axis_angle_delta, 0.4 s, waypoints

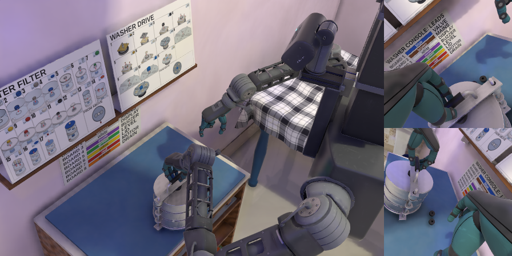R 456 -235 246, 0 0 -100, 80 60 0, 40, tips 15 9 124, 15 84 126, 6 43 74, -10 40 66. L 496 -5 217, 0 1 -100, -91 42 1, 10, tips 16 -34 124, 21 -59 125, 4 -58 125, -12 -56 121. Base. Camera 156 933 1390, 23 -69 -68, -93 -37 7

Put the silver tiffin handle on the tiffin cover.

right position: 0.1 0.0 0.0; gripper: 4.4; thumb: -0.1 -0.5 0.0; index: 0.1 0.7 0.0; middle: 0.0 0.1 1.2; ring: 0.0 0.0 -0.1
left position: 0.0 0.0 0.0; rotation: 0.68 -0.68 0.27 0.1; gripper: 0.0; thumb: -0.2 -1.9 -0.7; index: -0.1 1.1 -0.4; middle: 0.0 0.6 -0.2; ring: 0.0 0.3 -0.1
base: 0.0 0.0 0.0
